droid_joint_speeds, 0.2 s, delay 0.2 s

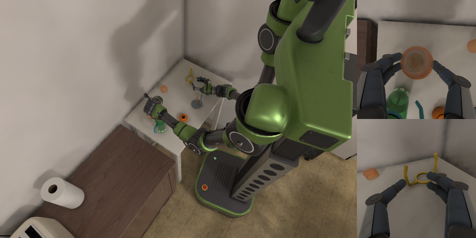R joints 44 -15 71 101 -60 -26, 460 -394 852, 89 -41 -20, -43 -90 -2, 42, tips 0 -30 145, 12 29 146, -12 29 146. L joints -20 20 67 43 -64 74, 637 -50 896, 45 -12 -89, -26 -97 0, 57, tips 0 38 146, 12 -36 147, -12 -36 147. Torso joints 744. Camera 158 570 2048, 21 -46 -86, -92 -39 -2

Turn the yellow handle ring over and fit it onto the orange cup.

[-0.03, 0.04, -0.07, 0.00, -0.05, -0.10, 0.67, 0.000, 0.000, 0.000, 0.000, 0.000, 0.000, 0.000, 0.000, 0.000, 0.00, -0.04, 0.22, -0.06, -0.13, 0.14, 0.68, 0.000, -0.023, 0.000, 0.000, 0.021, 0.000, 0.000, 0.016, 0.000, 0.000]
